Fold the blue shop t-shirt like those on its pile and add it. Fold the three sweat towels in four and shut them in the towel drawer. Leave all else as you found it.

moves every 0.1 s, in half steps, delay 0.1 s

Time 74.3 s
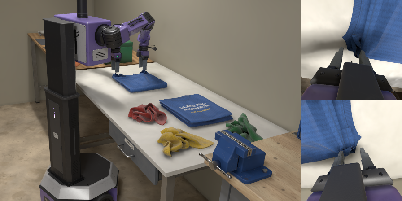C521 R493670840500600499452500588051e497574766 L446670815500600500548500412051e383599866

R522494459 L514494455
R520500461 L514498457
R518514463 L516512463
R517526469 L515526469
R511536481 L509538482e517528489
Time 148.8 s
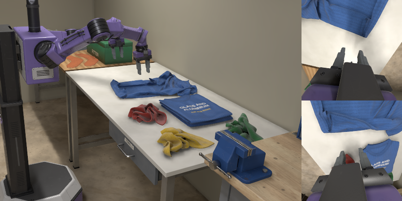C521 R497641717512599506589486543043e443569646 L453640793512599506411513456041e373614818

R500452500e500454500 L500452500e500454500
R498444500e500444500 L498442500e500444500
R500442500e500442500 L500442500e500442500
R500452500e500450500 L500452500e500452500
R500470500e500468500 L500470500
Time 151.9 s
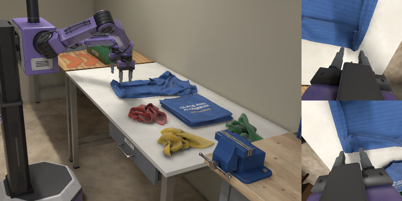C521 R471663731499600500593501536046e447564664 L453663779500600500407500464047e376619808

R510554500e513534513 L508554502500502500500e499528482
R502554500500502500500e511534514 L500554500e495526488
R494552498e509526512 L492552498e490524496
R484546495 L484546495e484524503
R469534489 L469534489e479522511
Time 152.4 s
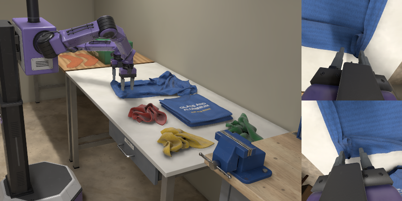C521 R472674731500600500594500535046e449571667 L454675779500600500406499465047e374625806

R457522484 L459522486e473520517
R449510480 L453512484e471516521
R447506481 L453506482e471512523
R447502481 L453504482e473512521
R447502481 L453502484
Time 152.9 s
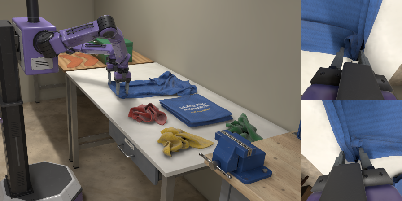C521 R463678728500600500594500535046e449568666 L446678776500600500406500465047e368628810

R445502481 L453502484
R443502481 L451502482
R437502477 L445502481e471506521
R435500477 L443500479e469508520
R433502475 L441500479e469510518
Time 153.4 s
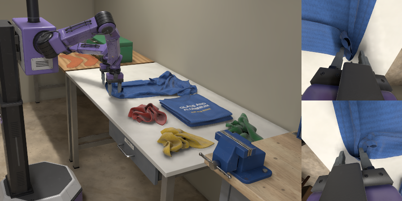C521 R451679724500600500594500535046e446563666 L436679773500600500406500465047e362630815

R437502477 L443502479
R447502481e490484504 L453502482
R461498486e492486500 L463500488
R478484491e494486490 L480486493
R494470498e493482482 L494470498
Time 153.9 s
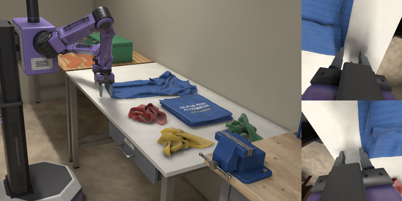C521 R440679719500600500594500535046e444559666 L426679769500600500406500465047e357630818

R504462502e493484478 L508462502
R514466505 L516464505
R524478509 L526476509
R537488514 L535486512
R549494518 L547494518e525496483
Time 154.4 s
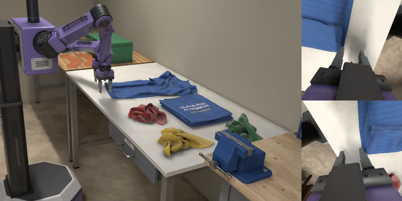C521 R442673720500600500594500535046e444557663 L428673770500600500406500465047e361627818

R557498519 L555498519e529498479
R553498519 L553498519e529500477
R545500516 L545500516
R527498511 L529498511
hold
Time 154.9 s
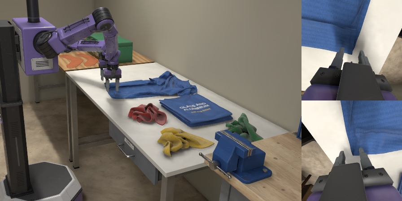C521 R452672724500600500594500535046e445560663 L438672774499600500406499465047e366626814

hold
R500500500
hold
hold
R510506506500502500497 L504508504500502500496
R521514511500502500493 L508514506502504500493
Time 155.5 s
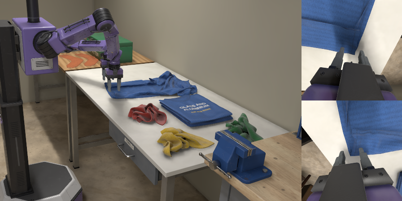C521 R453672724500600500594500535046e446561663 L439672774500600500406500465047e366626814

R523526515 L508526508502506500500
R521534513500502498500 L508536508502506500500
R510536508 L504538504e496520490
R506532504 L502532502e496520490
R500520500 L500520500
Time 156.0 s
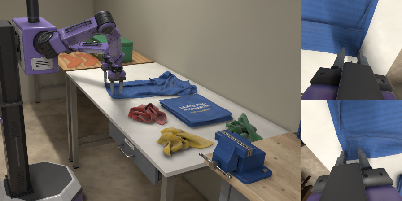C521 R457678727500600500594500533039e447565667 L441678775500600501405500468040e366629812

R500510500
hold
hold
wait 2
R500502500 L500502500
R500504500 L500506500
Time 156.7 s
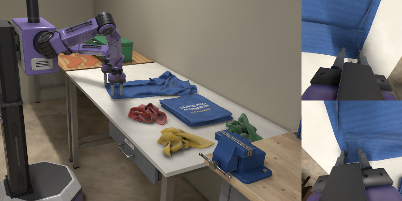C521 R457680727501600500594499533039e447566668 L441680775500600501405500468040e365630812

R500506500 L500508500
R500508500 L500510500
R500508500 L500508500
R500508500 L498508500
R500508500 L498508500
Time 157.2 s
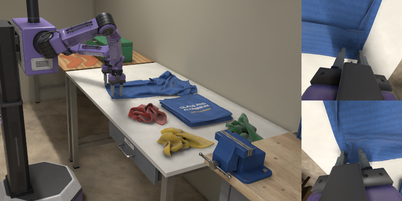C521 R457681727501600500594500533039e448567669 L441682775500600501405500468040e365630812

R500508500 L498508500
L500508500
hold
hold
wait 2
R500506500500500502496 L500508500498500502495
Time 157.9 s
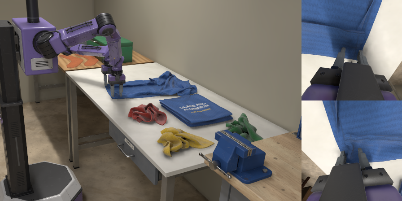C521 R457682727501600500594499533039e448567669 L441682775500600501405501468040e365631812

R502506500 L502506500
R504508500500500502495 L502506502498500500490
R506506502 L504508502500500500500
R506506502500500500495 L504508502500500500497
R508506502 L506506502
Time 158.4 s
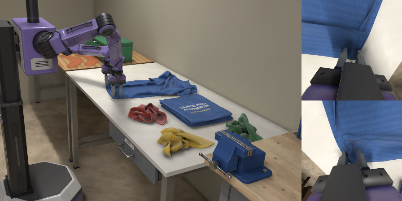C521 R457682727500600500594500533026e448567669 L441682775500600500405500468028e365630811

R506508502500500500495 L506506502500500502494
R508508502 L508508504
R506506502500500500495 L506508504500500500495
R508506502 L506508504500500500500
R506508502500500500495 L506506504500500500495
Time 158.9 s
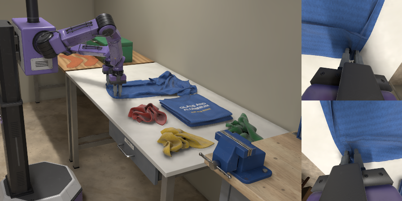C521 R458682727501600500594499533017e448568669 L442682776500600500405500469018e366630811

R508508502 L508508504
R506506502500500502496 L508508504500500500495
R508508502
R508508502500500502497 L506506504500500500497
L508508504
